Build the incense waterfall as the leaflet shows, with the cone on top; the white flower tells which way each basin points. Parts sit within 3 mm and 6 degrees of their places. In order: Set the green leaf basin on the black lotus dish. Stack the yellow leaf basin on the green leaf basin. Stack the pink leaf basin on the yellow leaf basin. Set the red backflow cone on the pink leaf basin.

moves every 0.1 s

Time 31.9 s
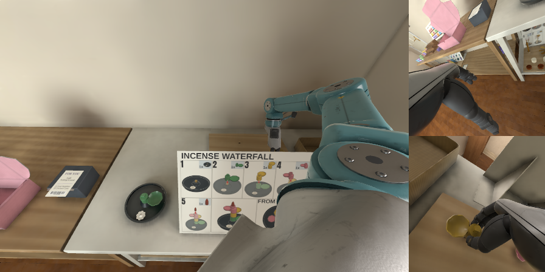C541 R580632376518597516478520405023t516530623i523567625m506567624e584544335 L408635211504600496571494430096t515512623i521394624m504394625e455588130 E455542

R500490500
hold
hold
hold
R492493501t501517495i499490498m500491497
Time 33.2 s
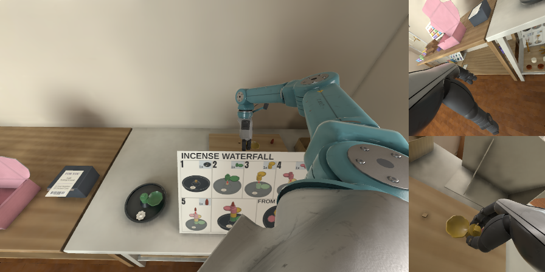C541 R546625381517597517478520405022t515530623i524566625m506567625e570543343 L408635211504600496571494430096t515512623i521394624m504394625e455588130 E455542

R445501503500500502500
R446501501
R445501500500499501500
R445501498501498501500
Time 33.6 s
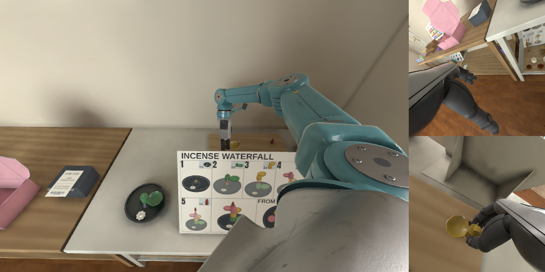C541 R523626382515597517478520405022t515530624i524566625m506567625e554546347 L408635211504600496571494430096t515512623i521394624m504394625e455588130 E455542

R445500496501497502500e460502505
R446499493500494501500
R446498491500490501500
R447497487499486501500
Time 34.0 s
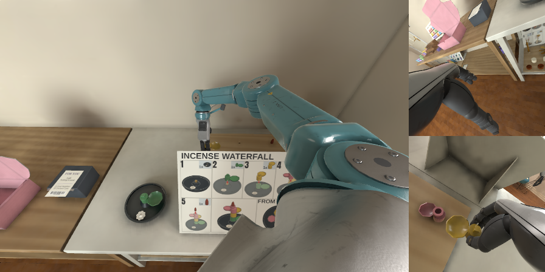C541 R500626379513598518486520403022t515530623i524566625m506567625e537547348 L408635211504600496571494430096t515512623i521394624m504394625e455588130 E455542

R448496484499483500500
R450495479499480500500
R452493475500478500500e459498490
R455491471500476499500e460494489
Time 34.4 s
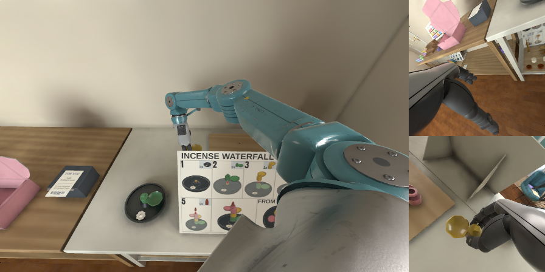C541 R479624371507598519513518403022t515530624i524566625m506567625e519549344 L408635211504600496571494430096t515512623i521394624m504394625e455588130 E455542

R458490467499474498500e462494486
R461490463499472497500e466493485
R464490460499471497500
R468491457500470497500
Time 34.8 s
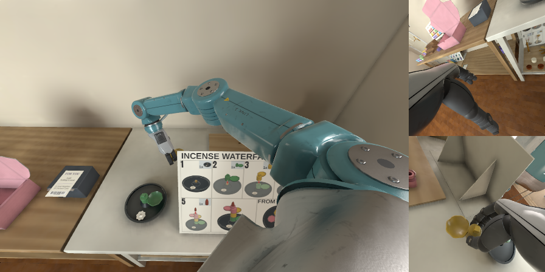C541 R462620356503598520550516415022t515530624i524566625m506567625e504546338 L408635211504600496571494430096t515512623i521394624m504394625e455588130 E455542

R470491455500469497500
R471493454501469497500
R472496453501470497500e471494478
R474502455501472497500e470497474
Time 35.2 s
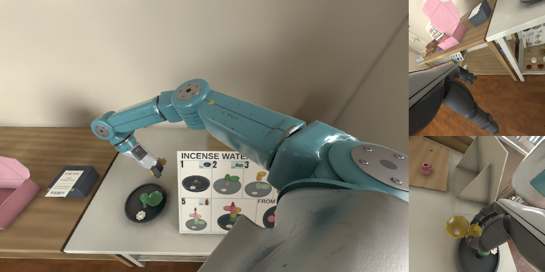C541 R450617337498598522583514446022t515530623i524566625m506567625e493543330 L408635211504600496571494430096t515512623i521394624m504394625e455588130 E455542

R477508459501474497500e472502473
R482516468501481498500
R486521478501489499500
R492520488e492520486
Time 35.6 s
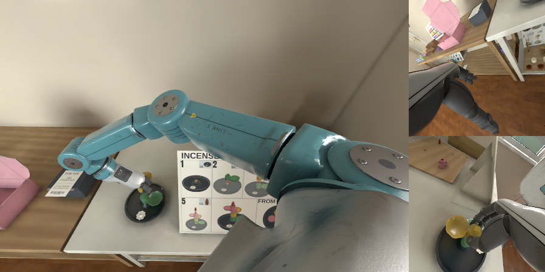C541 R442623323495597522595512471022t515530624i524566625m506567625e483547320 L408635211504600496571494430096t515512623i521394624m504394625e455588130 E455542

R496517495500499500500e498520491
R499510499e500512496
Re501504500
hold
